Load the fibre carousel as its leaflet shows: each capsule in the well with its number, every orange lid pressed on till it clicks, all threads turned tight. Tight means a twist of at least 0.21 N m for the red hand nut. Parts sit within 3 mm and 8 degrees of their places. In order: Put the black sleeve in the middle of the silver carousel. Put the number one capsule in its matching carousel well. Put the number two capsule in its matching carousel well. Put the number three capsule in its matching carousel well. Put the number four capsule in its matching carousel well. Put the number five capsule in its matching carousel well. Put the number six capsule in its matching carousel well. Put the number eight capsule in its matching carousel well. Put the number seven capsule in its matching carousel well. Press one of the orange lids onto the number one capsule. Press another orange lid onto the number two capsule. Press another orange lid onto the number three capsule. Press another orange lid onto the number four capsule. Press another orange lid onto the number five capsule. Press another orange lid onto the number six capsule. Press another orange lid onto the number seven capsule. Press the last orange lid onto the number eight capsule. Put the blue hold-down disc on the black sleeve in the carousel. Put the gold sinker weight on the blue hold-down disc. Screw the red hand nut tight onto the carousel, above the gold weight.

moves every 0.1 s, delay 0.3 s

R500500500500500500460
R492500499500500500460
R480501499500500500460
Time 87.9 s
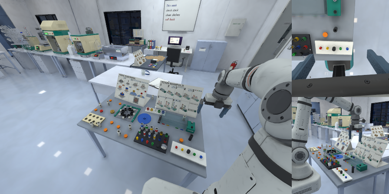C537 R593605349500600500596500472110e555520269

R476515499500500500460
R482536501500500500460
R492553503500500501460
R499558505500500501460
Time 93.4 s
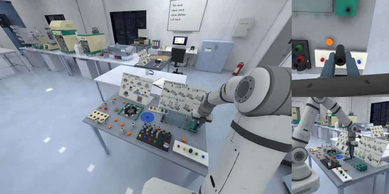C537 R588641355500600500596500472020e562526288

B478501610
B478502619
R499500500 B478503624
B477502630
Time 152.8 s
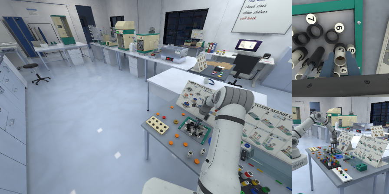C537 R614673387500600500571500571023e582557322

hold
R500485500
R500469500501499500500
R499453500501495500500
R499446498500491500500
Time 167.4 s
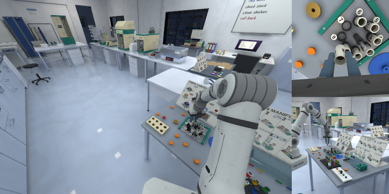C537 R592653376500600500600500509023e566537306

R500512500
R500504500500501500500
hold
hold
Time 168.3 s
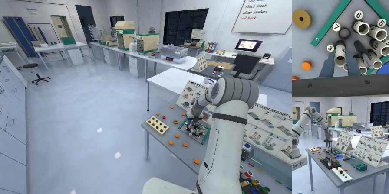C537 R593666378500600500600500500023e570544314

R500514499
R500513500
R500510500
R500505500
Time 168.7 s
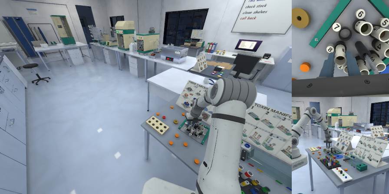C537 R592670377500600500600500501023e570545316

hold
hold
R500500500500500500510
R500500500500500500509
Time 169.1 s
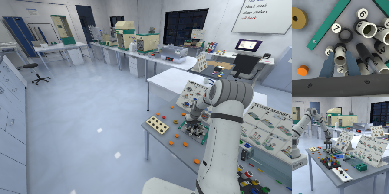C537 R593673377500600500600500501023e571548318

hold
hold
hold
hold
R500488500
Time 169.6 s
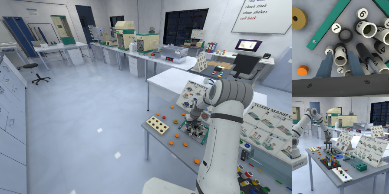C537 R593673377500600500600500501032e571548318

R500474500499500500500
R500460499496501500503
R500453499492502500500
R502450502489502500500
R503450505488502501500
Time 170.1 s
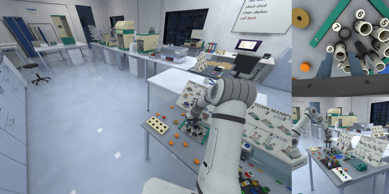C537 R593669377500600500600500500032e570545315

R505452509487503501500
R507455514487503501500
R508464521488502500500
R509474524490502500500
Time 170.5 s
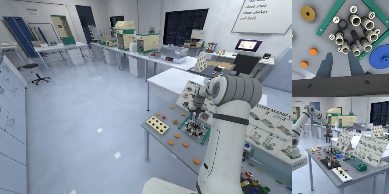C537 R593649378500599487600500498032e568542312

R508490521492502501500
R506502514494501501500
R504506506
R501503502
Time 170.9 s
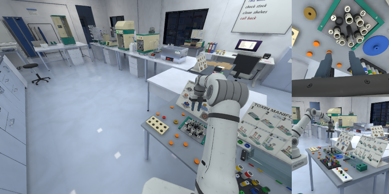C537 R596633385499596471600500494035e569548319

hold
hold
R500500500
R500496500e500496500
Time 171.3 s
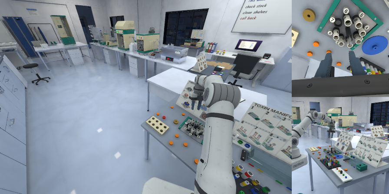C537 R598634389498594466600500493035e571555324

R500489500e500489500
R500481500e500482500
R500475500e500478499
R500472500e500477499
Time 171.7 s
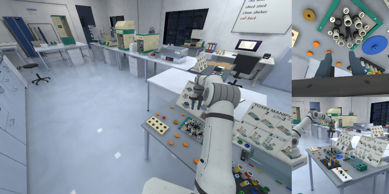C537 R598634389498594466600500493035e571555324

R500475500e500478500
R500479499e500479500
R500480499e500479500
R500478500e500479500
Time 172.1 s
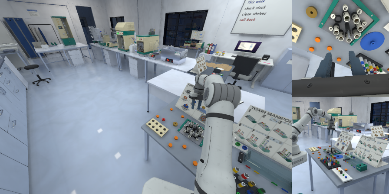C537 R598632389498594466600500493035e571555324

R500478500e500479500
R500480500e500479500
R500480500e500479501
R500482500e500479501
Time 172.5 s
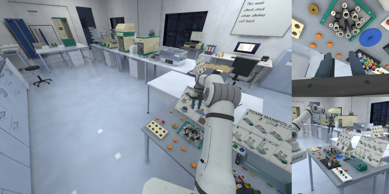C537 R598632389498594466600500493035e571555324

R500488499e500484501
Re500492501
hold
hold
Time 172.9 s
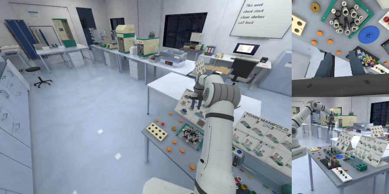C537 R598633389498594466600500493035e571555324

R500499500
hold
B501500499
B505500496
B510500490
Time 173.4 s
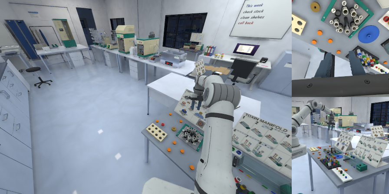C537 R598634389498594466600500493035e571555324

B516500482
B522499473
R501500500 B528498466
B533498460
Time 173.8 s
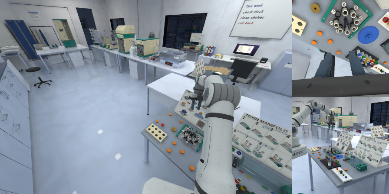C537 R598634389498594466600500493035e571555325

R501500500 B538497456
R501500500 B542496452
B545494450
B547493450
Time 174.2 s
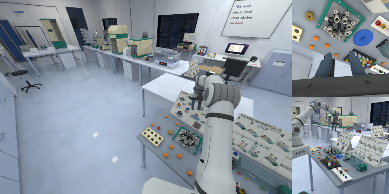C537 R598634389498594466600500493035e571555324

B548492452
R500499500 B549490457
B548489461
B546488463
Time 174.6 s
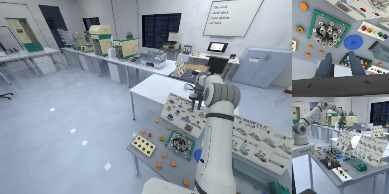C537 R598634389498594466600500493035e571555324

B543486465
B539485469
B535484473
B530482478
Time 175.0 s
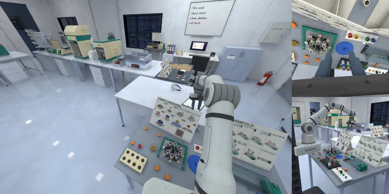C537 R598634389498594466600500493035e571555324

B526481484
B521480490
B516479495
R499499499 B510478502
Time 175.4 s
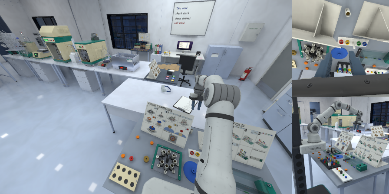C537 R598634389498594466600500493035e571555324

hold
hold
hold
hold
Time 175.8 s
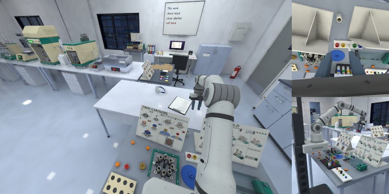C537 R598634389497594466600500493035e571555324

hold
hold
R502512499 B500500500
R505526499
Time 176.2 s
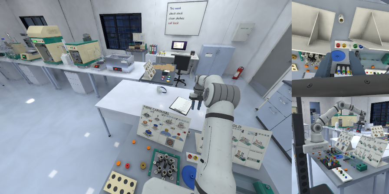C537 R598634389498594466600500493035e571555324

R508540498
R508546497
R506550497
R504551498
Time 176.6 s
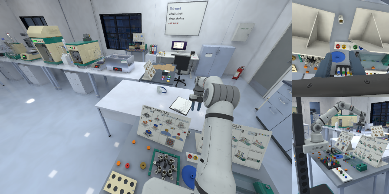C537 R599639389498594466600500493035e572556325

R501551498
R499550496
R497550491
R496550486
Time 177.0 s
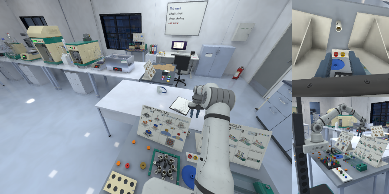C537 R601658388497594466600500493035e575563330

R496546483
R497541485
R498531489
R498523492
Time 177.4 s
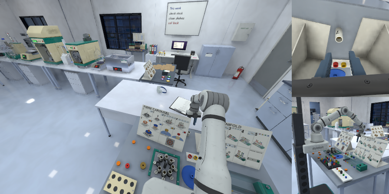C537 R601679385497594466600500493035e576571334

R499511495
hold
hold
hold
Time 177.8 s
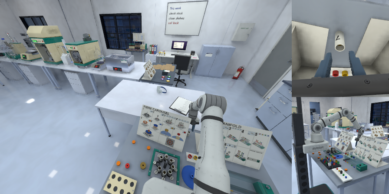C537 R600693380497594466600500493035e578576336

R500503502500499500500
R500507503
R500512502
R500515501
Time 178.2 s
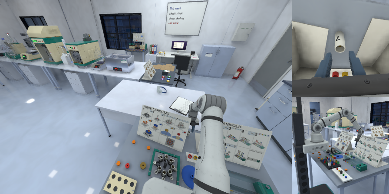C537 R599694380498594466600500493035e578576336

R500515500
R500514499
R500508500
hold
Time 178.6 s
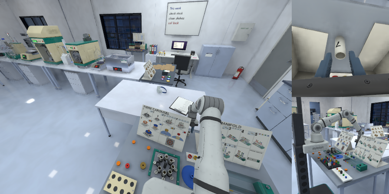C537 R600699381498594466600500494035e578580338

hold
R500500499500500500482
hold
hold
R500499500
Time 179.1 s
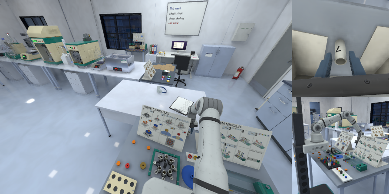C537 R600702381498594466600500494035e578582339

hold
hold
R500500500500500500493
R500500500500500500504
hold
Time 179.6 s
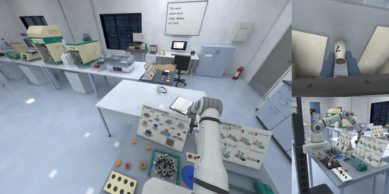C537 R600702380498594466600500494023e578582338

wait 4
R500486502
R501471504
R502455509
R503449513
R504444517
R503444516
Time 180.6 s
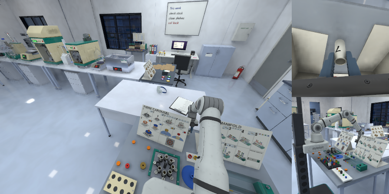C537 R600697381498594466600500494023e578579337

R502444511
R501444505
R500444502
R500444500
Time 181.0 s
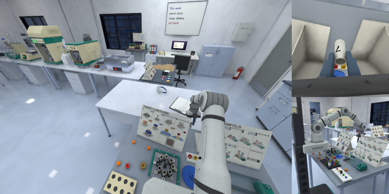C537 R601675387498594466600500494023e576570333

R500445500
R500445499
R499449494
R498454488
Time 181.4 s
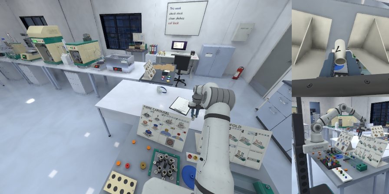C537 R601652388498594466600500494023e574561328

R498464487
R498475490
R499487495
hold
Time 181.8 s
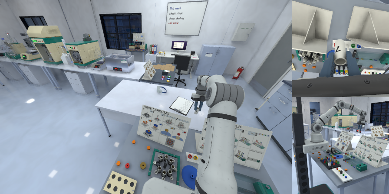C537 R601632386498594466600500494023e572552322

hold
hold
B498500499
B492500495
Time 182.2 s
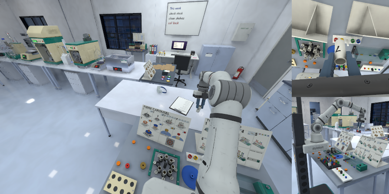C537 R600625383498594466600500494023e571549319

B482500488
B472501479
B464501469
R501499498 B456501462
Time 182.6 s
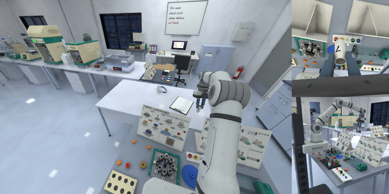C537 R600625383498594466600500494023e571549319

B449501455
B443501447
B440501443
R500499499 B438501438
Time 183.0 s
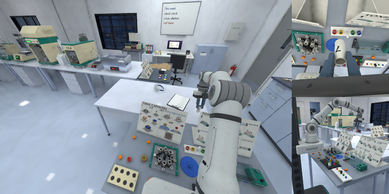C537 R600625383498594466600500494023e571549319

B438502433
B438503431
B442503432
B447502434
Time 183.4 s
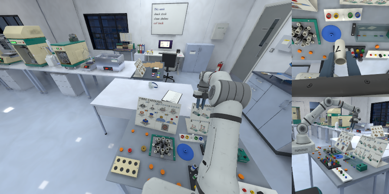C537 R601625383498594466600500494023e571549322

R501501501 B454503438
B462503443
B470503452
R499500501 B479503461
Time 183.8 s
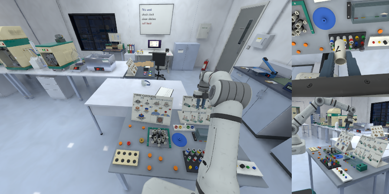C537 R601624383498594466600500494023e571549322

B489502471
R499500501
hold
R498501502
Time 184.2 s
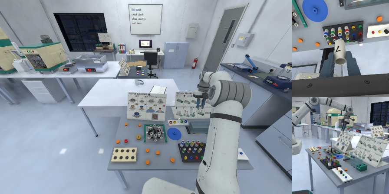C537 R601624383498594466600500494023e571549320

R499499499
hold
hold
hold
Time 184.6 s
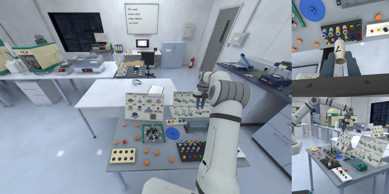C537 R600625384498594466600500494023e571549319

hold
R496488500 B500500500
R488477500
R471478500
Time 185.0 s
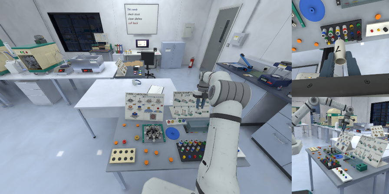C537 R600625383498594466600500494023e571549319

R456488499
R447499500
R446505500
R446510499
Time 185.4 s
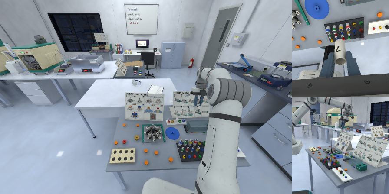C537 R595618384498594466600500494023e568546317

R447512500
R447513500
R447515500
R448516499
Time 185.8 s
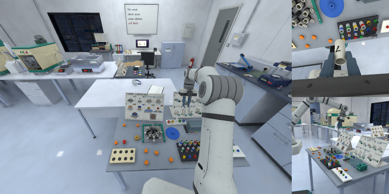C537 R571621383498594466600500494023e558542315

R449518499
R450521500500501500500
R451525500
R453528500
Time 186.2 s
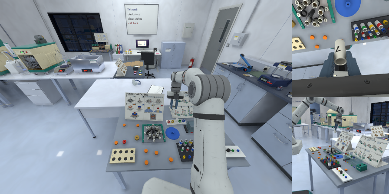C537 R549627383498594466600500494023e549542316

R456531499
R460535500
R463539500
R467543500
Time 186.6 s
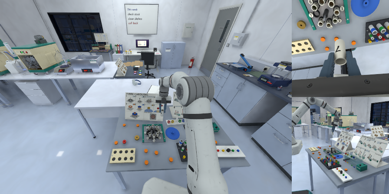C537 R530637383498594466600499493023e540544319

R471545499
R475548500
R479550500
R484552500
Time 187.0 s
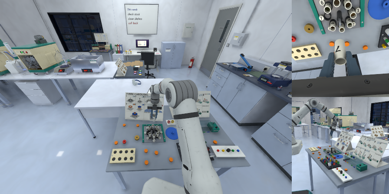C537 R515654383498594466600500493023e532551324

R488552499
R493549499
R495544500
R497534500
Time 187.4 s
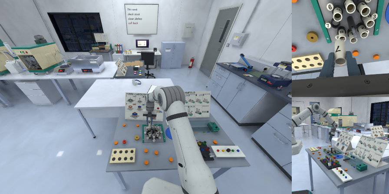C537 R508672383498594465600500493023e526562331

R499524500
R500512500
hold
hold
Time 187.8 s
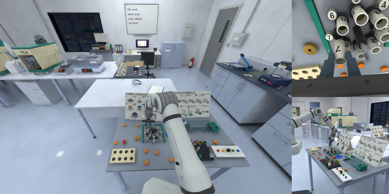C537 R505690383498594466600500493023e524573337

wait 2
R499505501
R499510502
R499514502
R500514501
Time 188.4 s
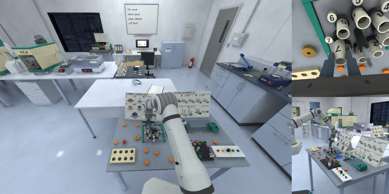C537 R505693383498594466600500493023e523575338

R500513500
R500510500
hold
hold
